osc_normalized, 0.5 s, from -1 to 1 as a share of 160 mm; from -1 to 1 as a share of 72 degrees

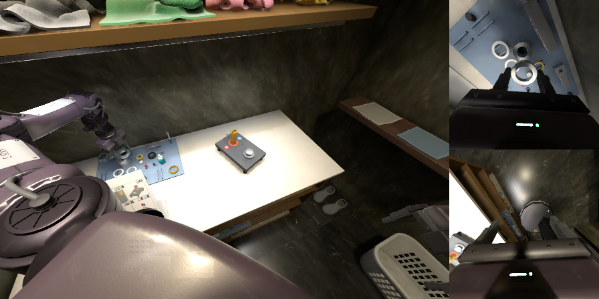R 356 -300 294, 0 0 -100, -87 -50 0, 110. L 289 706 111, -1 1 -100, 97 23 0, 55. Base. Camera 121 39 689, 56 31 -77, 48 -88 0

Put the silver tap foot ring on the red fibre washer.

[0.002, 0.000, -0.001, 0.000, 0.000, 0.000, -1.00, 0.469, -0.556, 0.110, 0.000, 0.000, -0.108, 0.17, 0.000, 0.000, 0.000]
